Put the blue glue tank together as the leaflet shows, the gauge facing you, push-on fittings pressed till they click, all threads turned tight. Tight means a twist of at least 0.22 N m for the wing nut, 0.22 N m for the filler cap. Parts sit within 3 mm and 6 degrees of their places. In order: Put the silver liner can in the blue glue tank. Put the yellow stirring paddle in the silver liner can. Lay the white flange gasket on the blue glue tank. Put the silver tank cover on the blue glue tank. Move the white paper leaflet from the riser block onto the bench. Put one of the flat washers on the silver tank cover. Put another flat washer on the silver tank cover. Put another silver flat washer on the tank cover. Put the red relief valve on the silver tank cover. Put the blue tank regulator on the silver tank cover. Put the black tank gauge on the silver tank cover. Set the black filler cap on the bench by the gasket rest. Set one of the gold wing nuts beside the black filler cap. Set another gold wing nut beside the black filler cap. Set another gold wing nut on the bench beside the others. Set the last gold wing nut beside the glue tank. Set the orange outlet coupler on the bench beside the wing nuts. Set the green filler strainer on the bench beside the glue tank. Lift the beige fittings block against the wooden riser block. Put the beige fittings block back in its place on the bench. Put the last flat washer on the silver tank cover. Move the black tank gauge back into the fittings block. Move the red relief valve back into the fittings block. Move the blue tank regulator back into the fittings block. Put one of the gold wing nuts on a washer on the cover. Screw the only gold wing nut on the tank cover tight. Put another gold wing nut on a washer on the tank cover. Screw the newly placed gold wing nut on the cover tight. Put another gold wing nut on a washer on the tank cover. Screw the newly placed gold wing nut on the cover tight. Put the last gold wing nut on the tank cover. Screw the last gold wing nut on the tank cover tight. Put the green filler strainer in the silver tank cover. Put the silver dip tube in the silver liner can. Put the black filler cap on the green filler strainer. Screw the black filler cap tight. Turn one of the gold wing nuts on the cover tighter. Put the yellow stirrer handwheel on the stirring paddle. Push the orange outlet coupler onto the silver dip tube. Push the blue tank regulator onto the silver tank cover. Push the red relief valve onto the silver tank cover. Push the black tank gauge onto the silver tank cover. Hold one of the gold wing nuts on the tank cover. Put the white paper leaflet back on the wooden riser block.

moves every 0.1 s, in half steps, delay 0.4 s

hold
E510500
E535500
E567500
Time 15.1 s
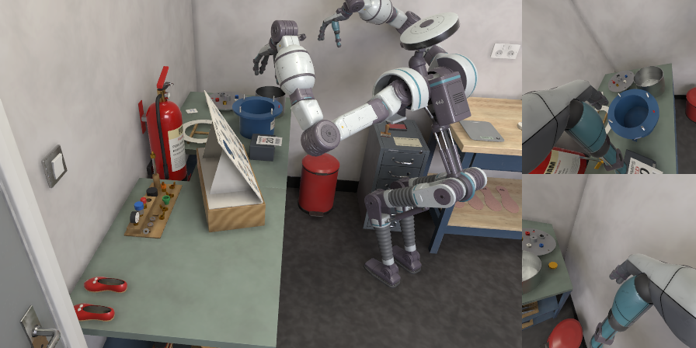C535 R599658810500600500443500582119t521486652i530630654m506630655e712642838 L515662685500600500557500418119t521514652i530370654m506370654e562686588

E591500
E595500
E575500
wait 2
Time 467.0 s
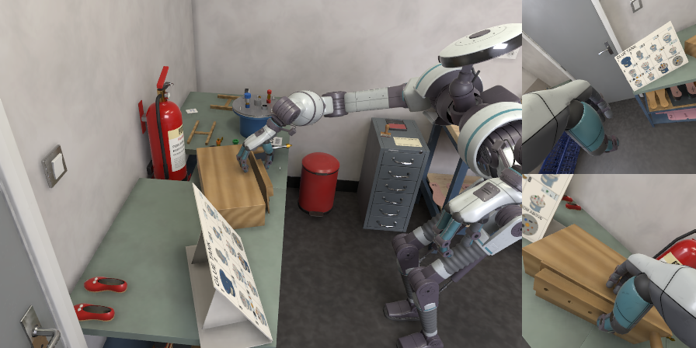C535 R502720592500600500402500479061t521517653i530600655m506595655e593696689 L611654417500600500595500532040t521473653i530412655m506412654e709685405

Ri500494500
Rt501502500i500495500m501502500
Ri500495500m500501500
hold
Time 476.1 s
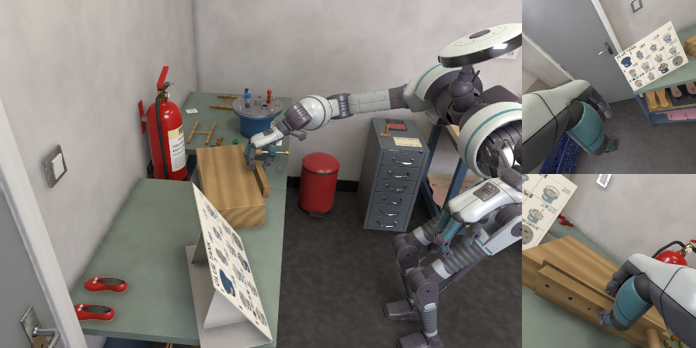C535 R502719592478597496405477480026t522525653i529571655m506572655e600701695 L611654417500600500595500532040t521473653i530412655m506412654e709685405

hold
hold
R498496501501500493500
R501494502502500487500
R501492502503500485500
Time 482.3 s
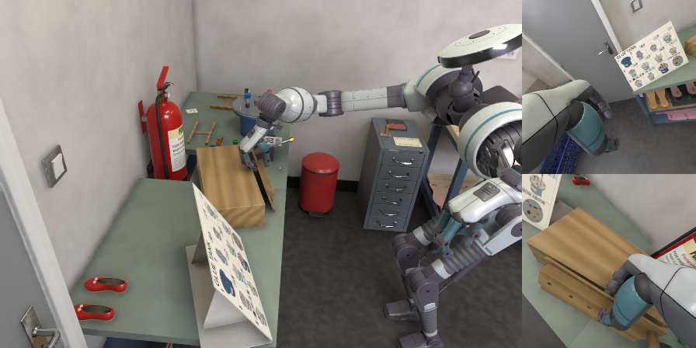C535 R504721594527596505406528480026t523525654i530571655m506571654e586692682 L611654417500600500595500532040t521473653i530412655m506412654e709685405

Rt499499500i500511500m500517500
Rt499503501i500509501m500518501
R497506499499500503500t499505501i500508502m500515502
R497508499497500511500t499505500i500508501m500513502
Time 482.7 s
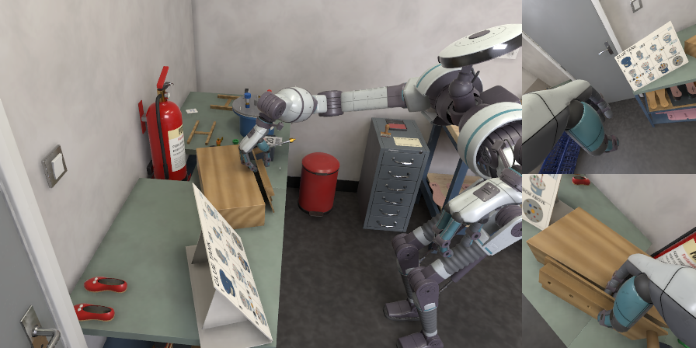C535 R504721594527596505406528480030t523524653i530575654m506573653e586692682 L611654417500600500595500532040t521473653i530412655m506412654e709685405

R497508499496500518500m500513504
R501510502497500520500t500502500i501508502m500510504
R501508502496500518500t500502500i501508502
R501506502496500518500t500503500i501508502
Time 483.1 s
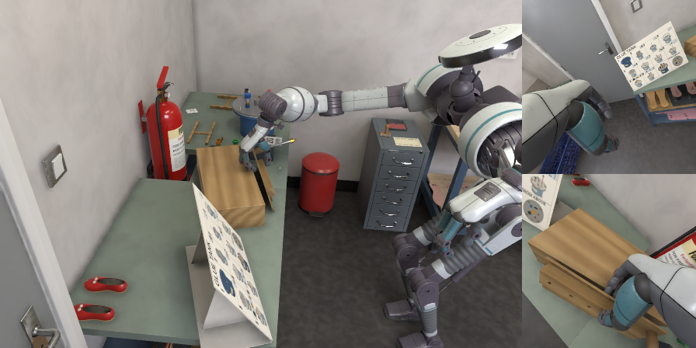C535 R505720594526597505406526480035t522526654i529580654m506582652e586692682 L611654417500600500595500532040t521473653i530412655m506412654e709685405

R501508502496500518500t500503500i500508501m499505503
R501508502496500518500m499502502
R503506501497500515500m500500502
Rt500501500i500501500m500499501
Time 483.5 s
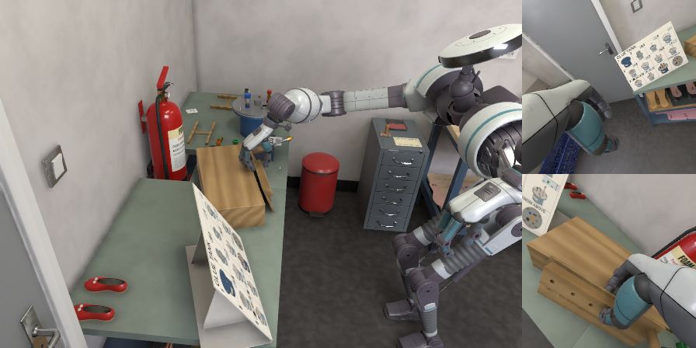C535 R505720594512599502403512479038t521529653i530583654m506589654e590695686 L611654417500600500595500532040t521473653i530412655m506412654e709685405

Ri500497500m500498501
Ri500495500m500497500
Ri500494500m500496500
Ri500495499m500495499
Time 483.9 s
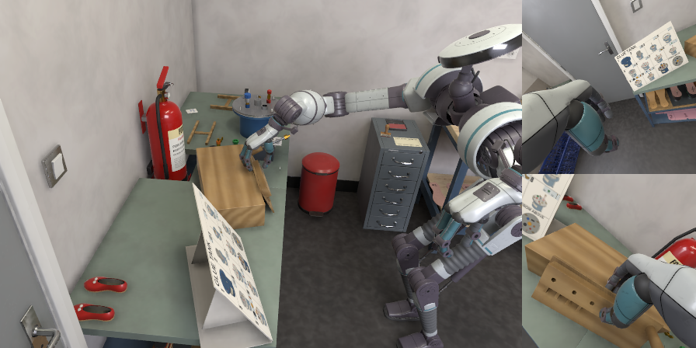C535 R504720594500600500402500479039t522531653i530591655m506591656e594697691 L611654417500600500595500532040t521473653i530412655m506412654e709685405

Rm500495498
Rm500496498
Rm500497499
R498500501t500497500i500504500m500502500
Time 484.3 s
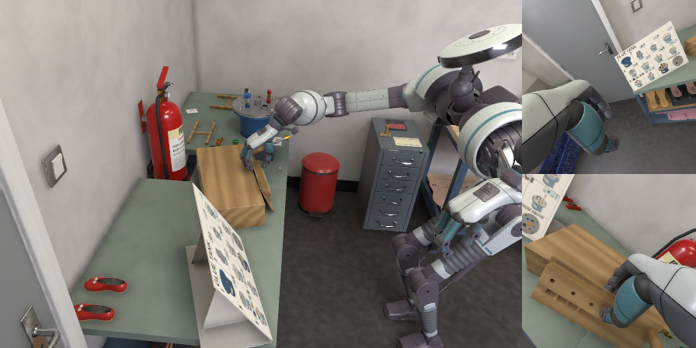C535 R504720594499600500402499479035t522532653i530586655m506588656e594697691 L611654417500600500595500532040t521473653i530412655m506412654e709685405

R497498499t500493500i500509500m500507500
R495498498t500490500i500513500m500510500
R495498498i500509500m500508500
R496498500t500496500i500503500
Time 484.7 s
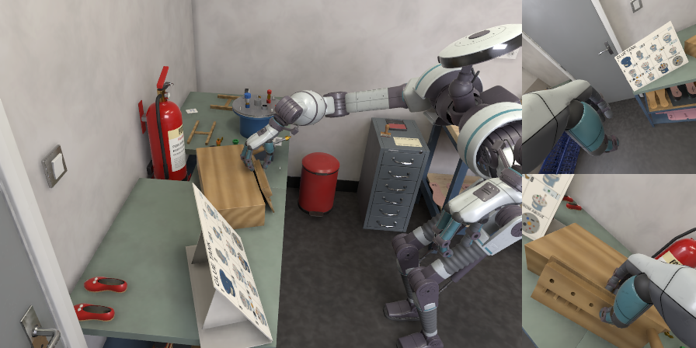C535 R504720594500600500402500479032t522532653i530584654m506583654e595697691 L611654417500600500595500532040t521473653i530412655m506412654e709685405

Ri500499500
R497500499
hold
hold
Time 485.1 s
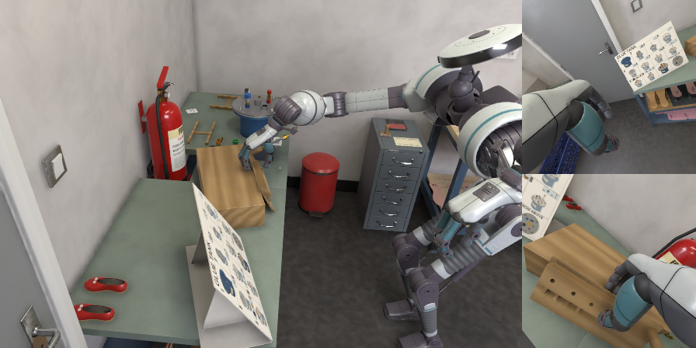C535 R503720594500600500402500479052t521522653i530596654m506593655e594697690 L611654417500600500595500532040t521473653i530412655m506412654e709685405

hold
R501482502
R501464502t500499500i500501500m500502500
R504454503500500504500t500495500i500505500m500505500
R510460501499500510500t500494500i500506500m500506500e503484514
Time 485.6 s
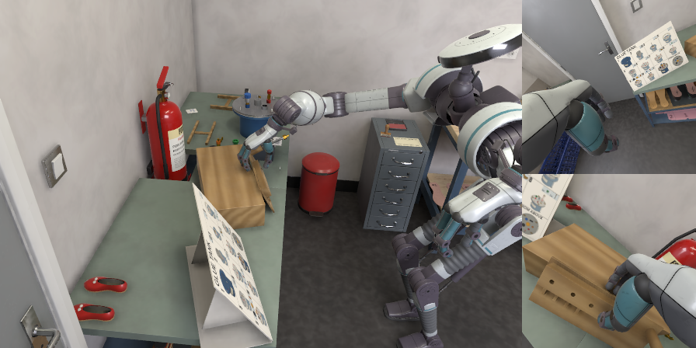C535 R503720594500600500402500479053t521522653i530595654m506594655e594697690 L611654417500600500595500532040t521473653i530412655m506412654e709685405

R519472506496500518500
R527486508494500526500
R533496510493500529500
R532498508494500531500
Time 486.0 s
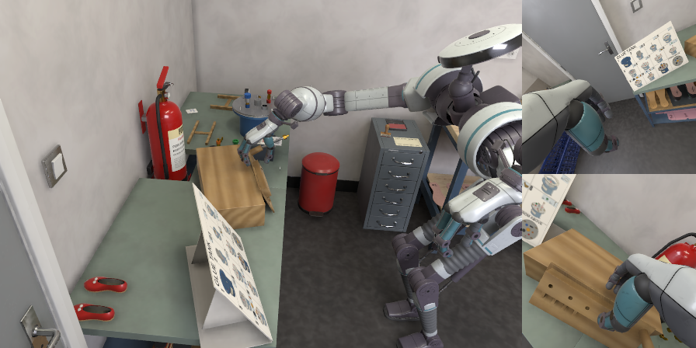C535 R503713594498600500402498479058t521519653i530597654m506597655e593695690 L611654417500600500595500532040t521473653i530412655m506412654e709685405

R532496508494500531500
R532498508492500532500
R532498508492500532500
R530500509494500531500e552520533
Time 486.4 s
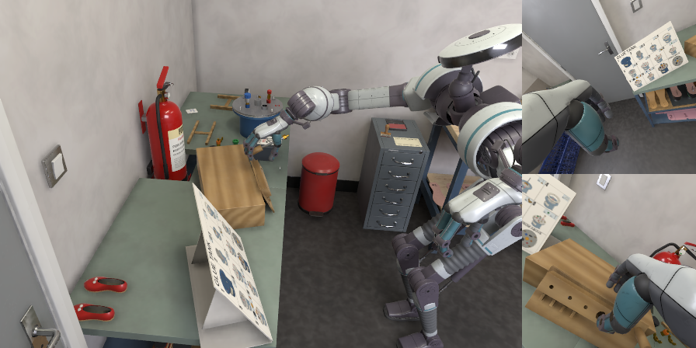C535 R508710595480598496404480480064t521516653i530600654m506600655e599696697 L611654417500600500595500532040t521473653i530412655m506412654e709685405

R526504506494500531500e550522529
R522510506494500531500e551528522
R514520504494502531500e552538515
R509524504494502531500
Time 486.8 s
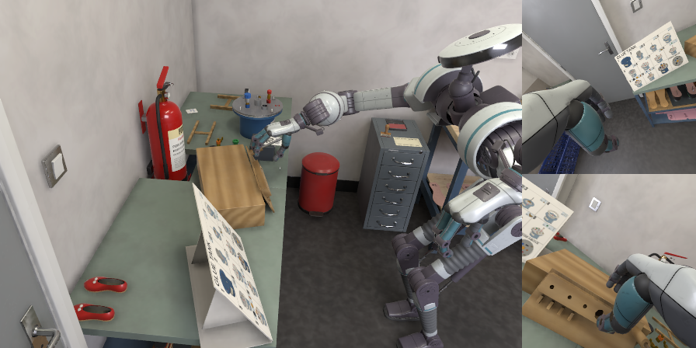C535 R513709597461592492410460481064t521516653i530600654m506600655e610701705 L611654417500600500595500532040t521473653i530412655m506412654e709685405

R505530502493500533500
R505530502493500533500
R504530503495502532500
R504530503494502531500e550556487
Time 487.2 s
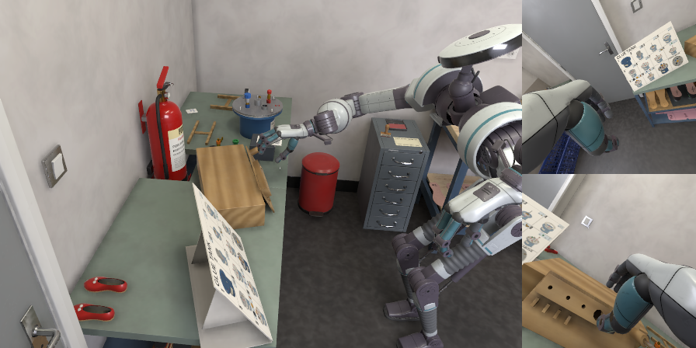C535 R516710598440579488423439484064t521516653i530600654m506600655e620706710 L611654417500600500595500532040t521473653i530412655m506412654e709685405

R504532503495502532500e549556482
R501532502494502531500
R496532500496502525500
R487534500496502518500
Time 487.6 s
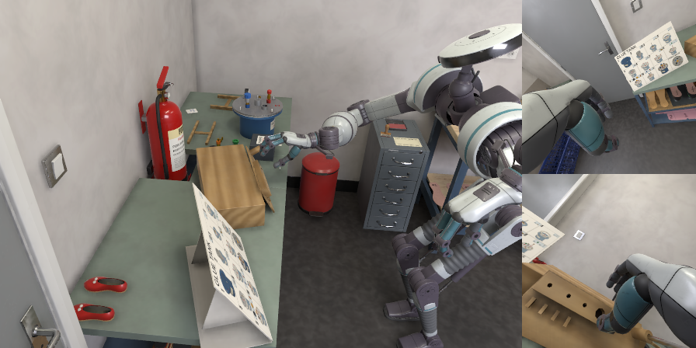C535 R517715598424563486438422487064t521516653i530600654m506601655e631717710 L611654417500600500595500532040t521473653i530412655m506412654e709685405

R479532495499500510500
R477528495
R483514498
hold
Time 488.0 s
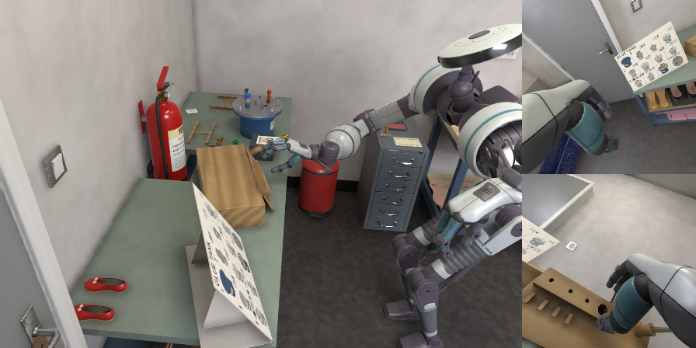C535 R517719599414548484453412491064t521516653i530600654m506601655e640727706 L611654417500600500595500532040t521473653i530412655m506412654e709685405

R500500500
hold
hold
R490502499
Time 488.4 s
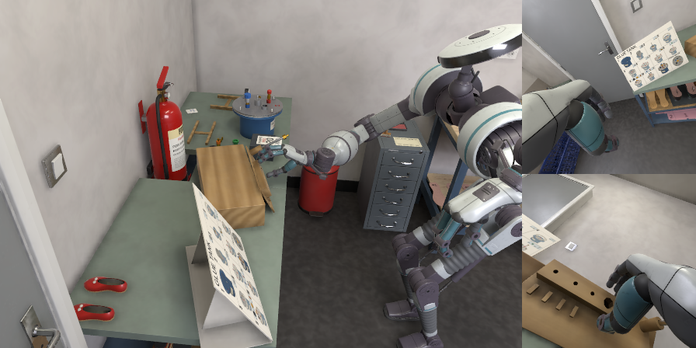C535 R512724598412544484457410491064t521516653i530600654m506601655e641732702 L611654417500600500595500532040t521473653i530412655m506412654e709685405

R482502496499502498500
R479504495e485502490
R485506497e487500493
R487506498
R490506499
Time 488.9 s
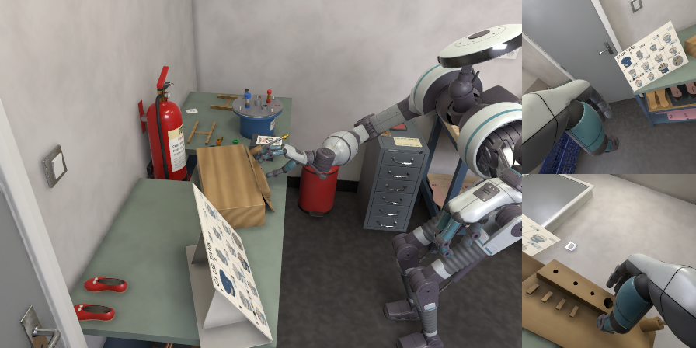C535 R512724598412544484456410491064t521516653i530600654m506601655e641732701 L611654417500600500595500532040t521473653i530412655m506412654e709685405

R493504499
hold
hold
Rt500504500i500498500m500498500
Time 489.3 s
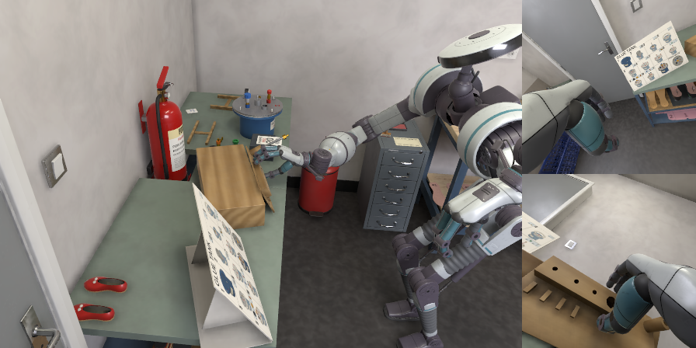C535 R508725597412545485456411492064t521516653i530600654m506601655e639733699 L611654417500600500595500532040t521473653i530412655m506412654e709685405

Rt500507500i500495500m500495500
Rm500495500
Rt500505500i500495500m500495500
Rt500504500i500495500m500495500
Ri500495500m500495500
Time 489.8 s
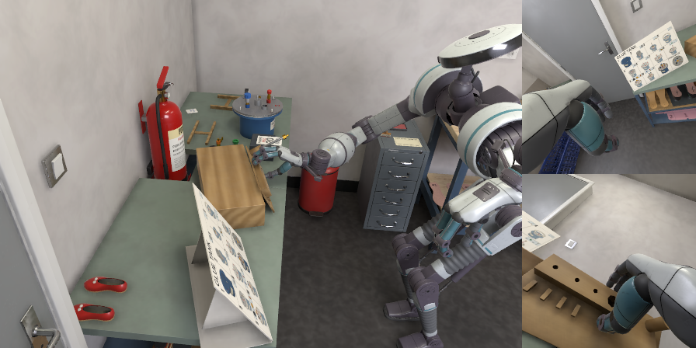C535 R507726597412545485456411492064t521516653i530600654m506600655e638733699 L611654417500600500595500532040t521473653i530412655m506412654e709685405

Rt500504500i500495500m500495500
Rt500504500i500501500m500500499
Rt500504500m500501500
Rt501513497i500491498m500494498
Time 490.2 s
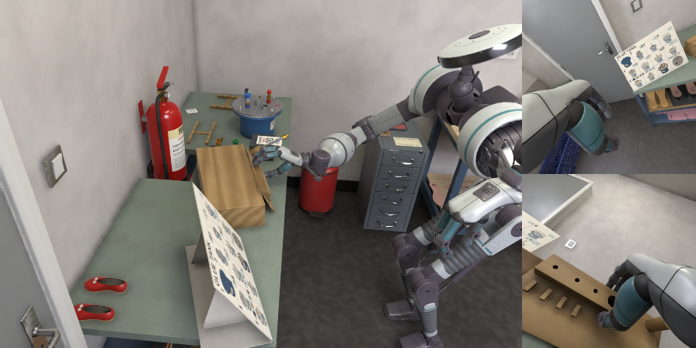C535 R507726597412545485456411492051t521523653i530594654m506594655e638733699 L611654417500600500595500532040t521473653i530412655m506412654e709685405

Rt502527493i499480496m500488497
Rt504538487i499472493m501483495
Ri499474493
Rt504539487i500474493m501484496
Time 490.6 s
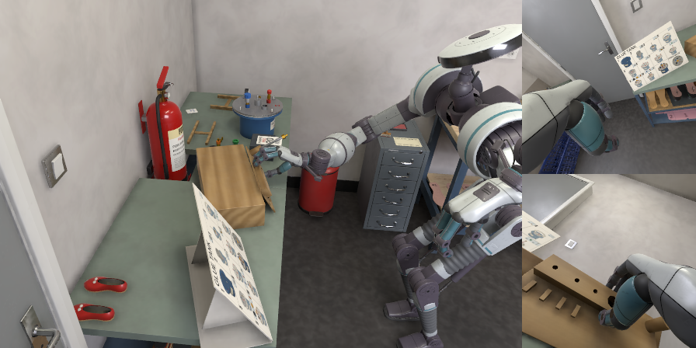C535 R507726597412545485456411492046t521526654i530593655m506592655e638733699 L611654417500600500595500532040t521473653i530412655m506412654e709685405

hold
hold
R500500500
hold
R500494500
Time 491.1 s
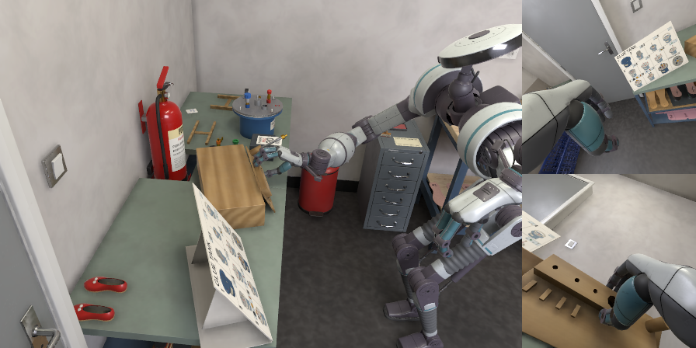C535 R507726597412545485456411492042t522528653i530590654m506591654e638733699 L611654417500600500595500532040t521473653i530412655m506412654e709685405

R504482500
R505468502499500498500
R506458503500500496500
R501454502501498490500e473462522
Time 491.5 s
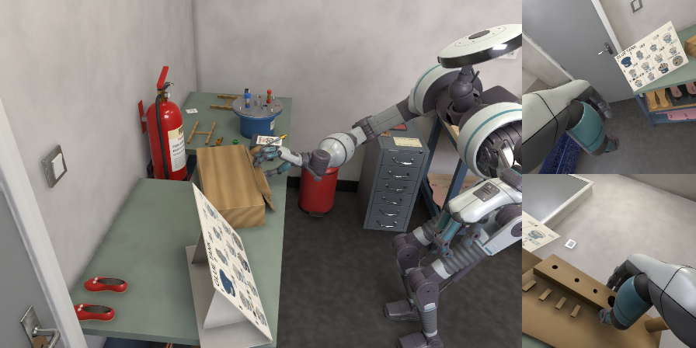C535 R507726597412545485456411492042t522528653i530590654m506590655e638733699 L611654417500600500595500532040t521473653i530412655m506412654e709685405

R491460500504498482500e458450523
R483466498505498477500e449444519
R478474498506500474500e447446515
R480474497504500475500e447446511
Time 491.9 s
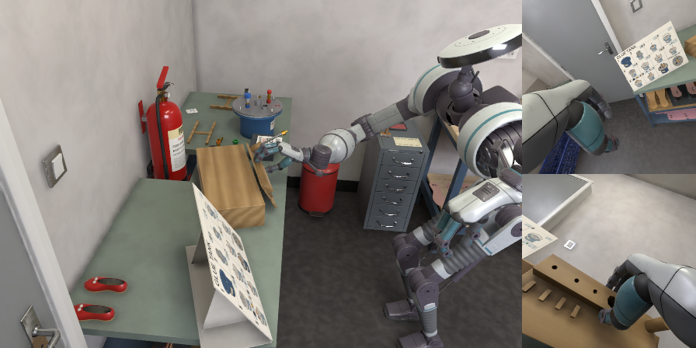C535 R508720597413547485454412492042t522528653i530589654m506590655e637731700 L611654417500600500595500532040t521473653i530412655m506412654e709685405

R480474497503498473500
R478474498505498472500
R478474498506498474500
R477476496504500475500
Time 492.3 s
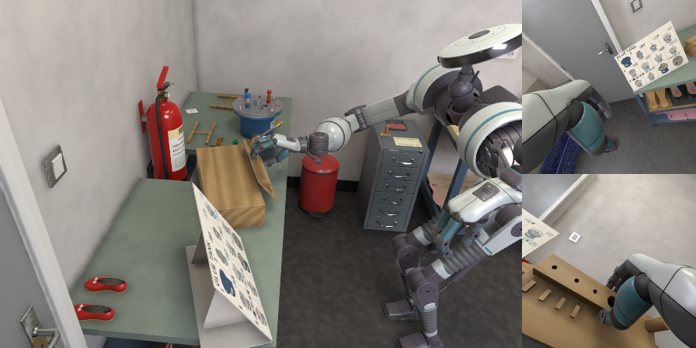C535 R505715597421559486442419489042t522528653i530589654m506590655e628721704 L611654417500600500595500532040t521473653i530412655m506412654e709685405

R473478497503500473500
R467480493503502473500
R458486489504506475500
R450492484503510476500e437472455
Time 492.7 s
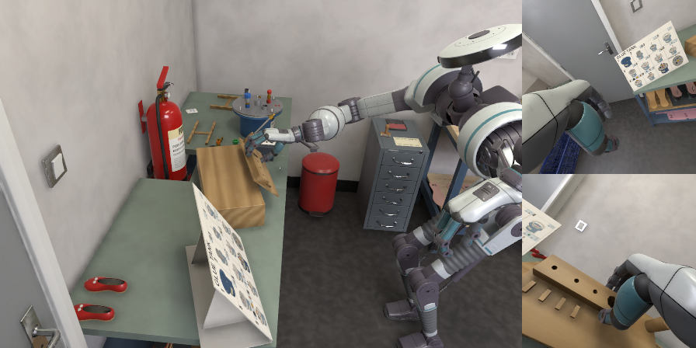C535 R501711596435575488427434485042t522528653i530589654m506590655e617711705 L611654417500600500595500532040t521473653i530412655m506412654e709685405

R445496482500510475500
R440494482501512477500
R440498482501512477500
R441496480501512477500
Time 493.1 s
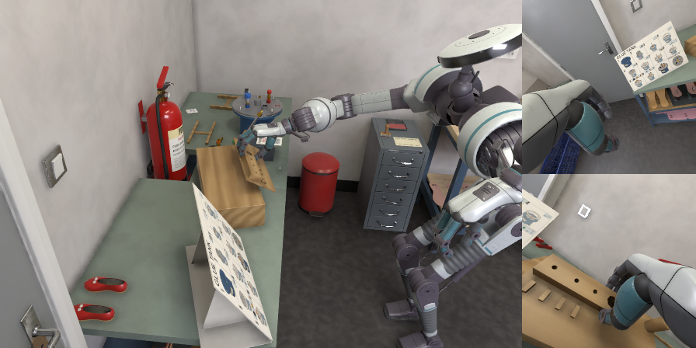C535 R494709595449586491415449486042t522528653i530589654m506590655e607704700 L611654417500600500595500532040t521473653i530412655m506412654e709685405

R440498482501512477500
R440498482504512477500
R440498482504512477500e446466431
R442498482502512478500e447464429
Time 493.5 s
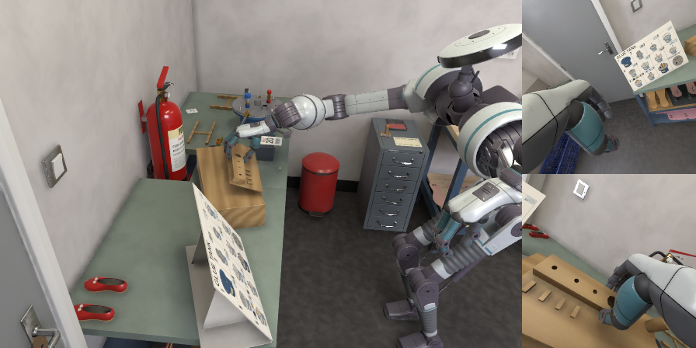C535 R484709592462593495408462492042t522528653i530589654m506590655e594700688 L611654417500600500595500532040t521473653i530412655m506412654e709685405

R440496482501512477500e452464424
R442498482502512478500e455464422
R446496484501512481500e461462425
R459500488501508486500
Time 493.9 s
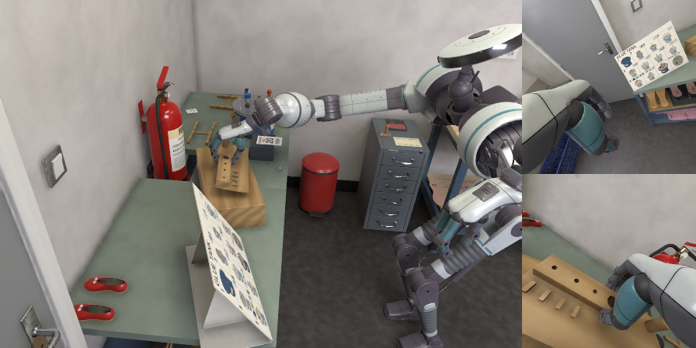C535 R471709588481598499402481500042t522528653i530589654m506590655e583694674 L611654417500600500595500532040t521473653i530412655m506412654e709685405

R478496494501504493500
hold
hold
R501496502
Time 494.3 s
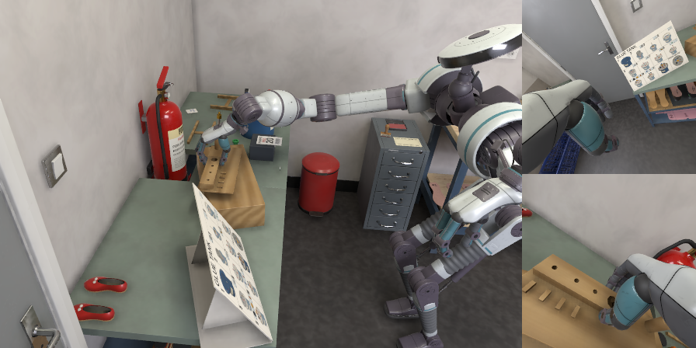C535 R460710584496600501400496508042t522528653i530589654m506590655e573687658 L611654417500600500595500532040t521473653i530412655m506412654e709685405

B502501500
B510504500
B523509500
B537515500
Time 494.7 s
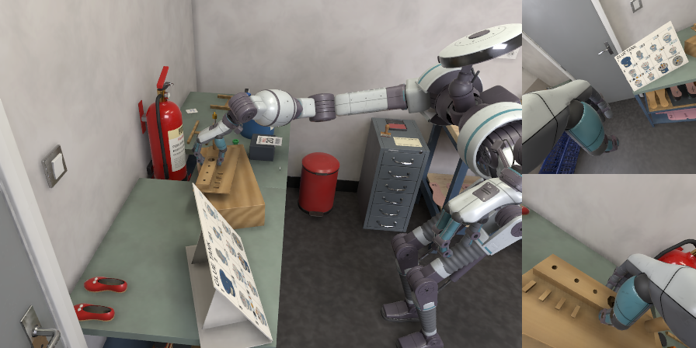C535 R459709584498600501400498509042t522528653i530589654m506590655e571685654 L611654417500600500595500532040t521473653i530412655m506412654e709685405

B548519500
B556522499
B559523499
B559524499
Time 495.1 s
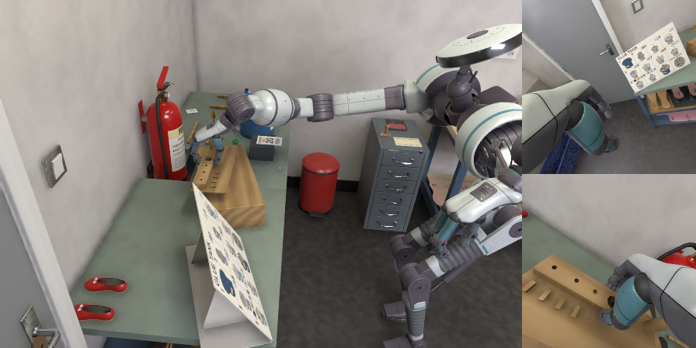C535 R454708582497600501400497509042t522528653i530589654m506590655e568685653 L607653415499600500595501532040t521473653i530412655m506412654e706685403

B555522500
B547519500
B536515500
B524510500
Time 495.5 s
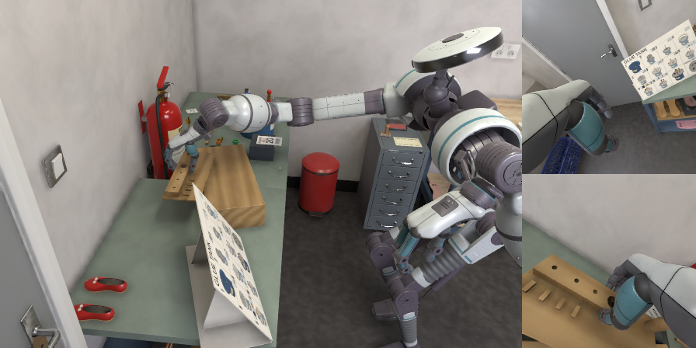C535 R434710573498600501400498509042t522528653i530589654m506590655e547685643 L586655405500600500595500532040t521473653i530412655m506412654e684685393

hold
hold
hold
hold
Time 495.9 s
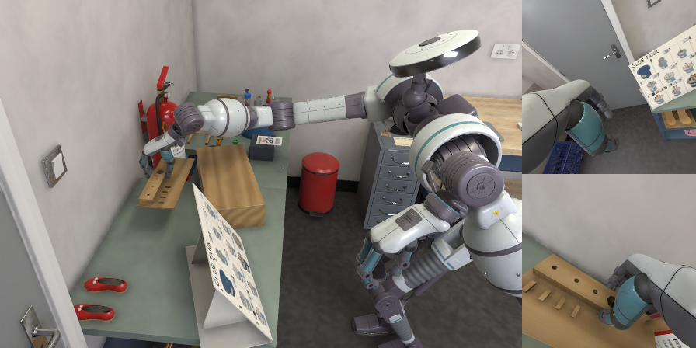C535 R412711562498600501400498509042t522528653i530589654m506590655e528685633 L564655395500600500595499532040t521473653i530412655m506412654e665685384

hold
hold
hold
hold
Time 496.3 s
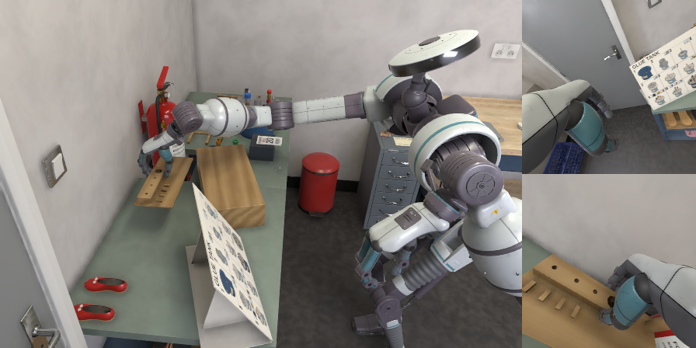C535 R413709563498600501400498509042t522528653i530589654m506590655e525685632 L565654395500600500595500532040t521473653i530412655m506412654e663685383

hold
hold
hold
R487522501
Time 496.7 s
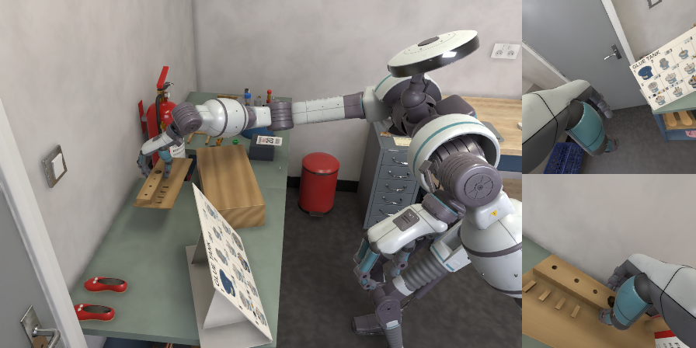C535 R412710562498600501400498509042t522528653i530589654m506590655e525685632 L564654395500600500595500532040t521473653i530412655m506412654e663685383

R476544502
R467564502501500497500
R464566501
R465568503
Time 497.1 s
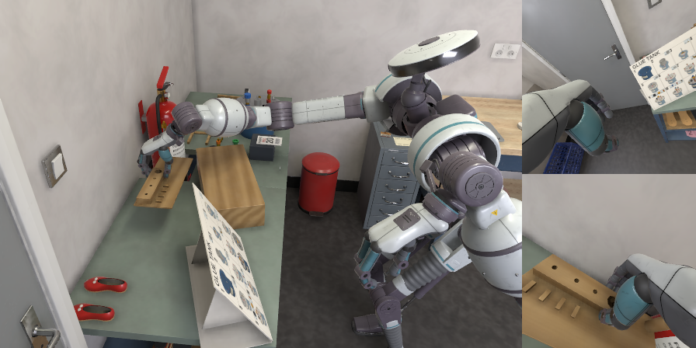C535 R412710562498600501400498509042t522528653i530589654m506590655e525685632 L564654395500600500595500532040t521473653i530412655m506412654e663685383

R467568502
R476560502500500500500e499510478
R487556501e501512486
R496550500e505516493
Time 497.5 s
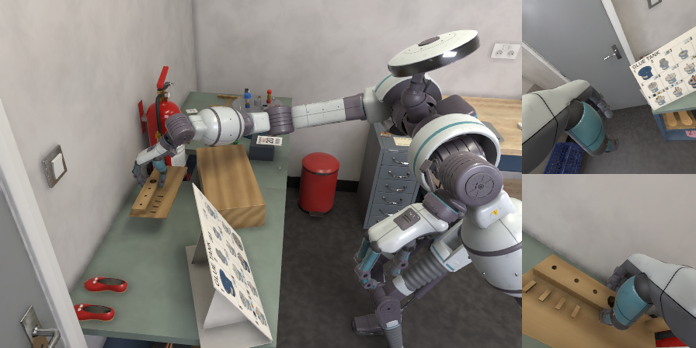C535 R405723563500600501400499509042t522528653i530589654m506590655e525688627 L564654395500600500595500532040t521473653i530412655m506412654e663685383

R501548502e507520496
R501536502
R500524500
hold
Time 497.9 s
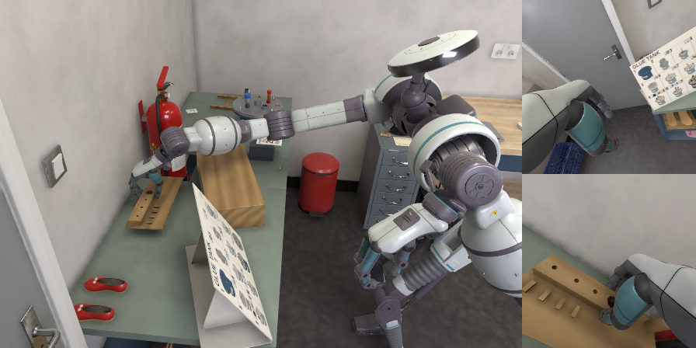C535 R401735563500600501400500509042t522528653i530589654m506590655e525690622 L564654395500600500595500532040t521473653i530412655m506412654e663685383

hold
hold
R501498502
hold
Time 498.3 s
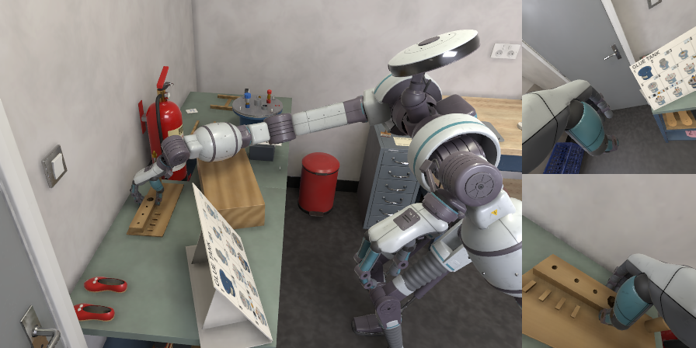C535 R401742563500600501400499509042t522528653i530589654m506590655e526694621 L564654395500600500595500532040t521473653i530412655m506412654e663685383

hold
hold
hold
hold
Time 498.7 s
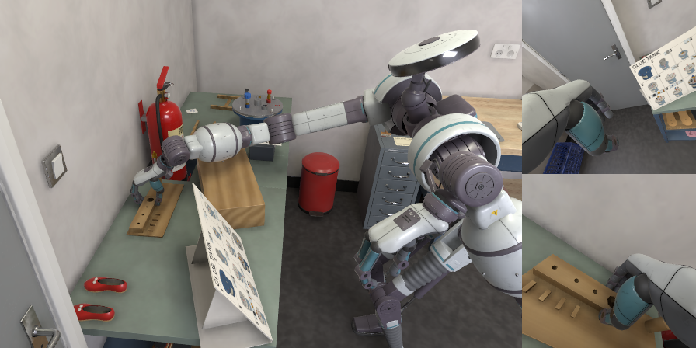C535 R401743563499600501400499509042t522528653i530589654m506590655e526694621 L564654395500600500595500532040t521473653i530412655m506412654e663685383

R501500502
R501502502
R500504500
R500498500
hold
R500498500
Rt505540486m500485495
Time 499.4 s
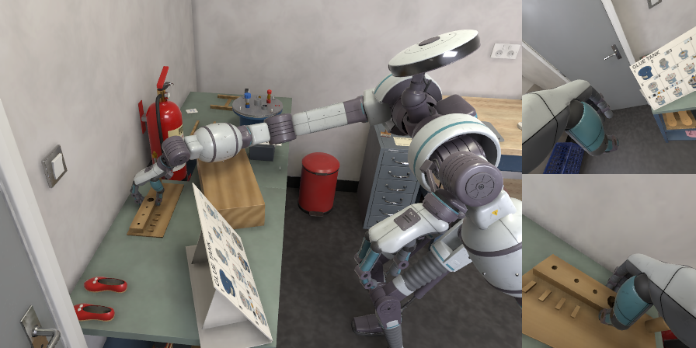C535 R401743563499600501400499509042t522528653i530589654m506590655e526694621 L564654395500600500595500532040t521473653i530412655m506412654e663685383

hold
hold
R500500500t502521495i499487498m500492498
Rt499500500i500499500m501500500
